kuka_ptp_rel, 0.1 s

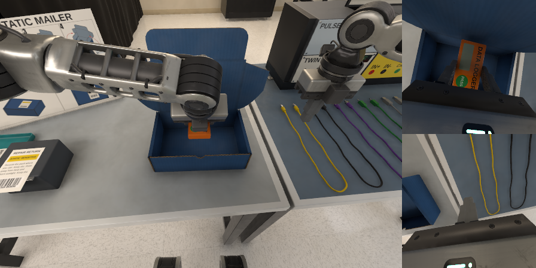R joints 91 60 -89 104 91 -92 44, 437 -281 121, 0 0 -100, 0 -100 0, 0. L joints 91 16 -96 112 59 -88 99, 438 -1 110, 50 1 -86, 2 -100 0, 55. Torso joints 385. Base. Head -1 50. Camera 117 -1 434, 65 -1 -76, -2 -100 0

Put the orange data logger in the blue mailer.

R: PTP_REL {A1 -0.02, A2 -0.03, A3 -0.01, A4 -0.05, A5 -0.01, A6 0.02, A7 -0.02}
L: PTP_REL {A1 -2.03, A2 -0.20, A3 -1.60, A4 -0.61, A5 -2.57, A6 1.17, A7 0.63}
L: GRIP(45.3)
